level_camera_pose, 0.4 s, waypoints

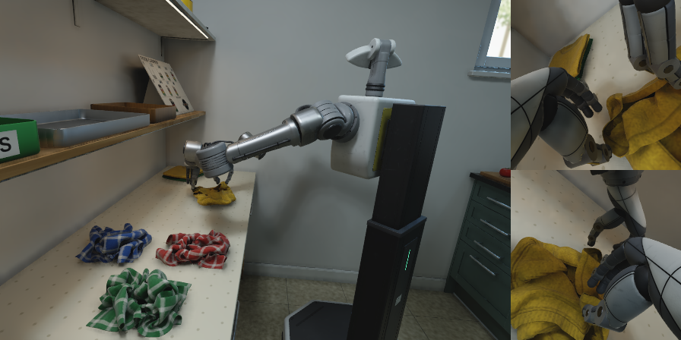R -133 429 1334, -1 100 -1, -100 -1 1, 26, tips 15 31 134, 25 73 136, 6 72 135, -12 73 131. L -275 457 1332, -6 100 3, 20 4 -98, 49, tips 13 -18 134, 25 -83 135, 6 -84 135, -12 -84 131. Base. Camera 1313, 2 26 97, 100 -7 0
R467607584499600499400499501026t500500500i500500500m500500500r500500500 L431614583494600503520504402049t500500500i500500500m500500500r500500500 B500500500

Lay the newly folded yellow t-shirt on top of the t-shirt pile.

R466612583498600499400498501028t500497501i500499499m500502500 L431620583496600502520503402049m500501500
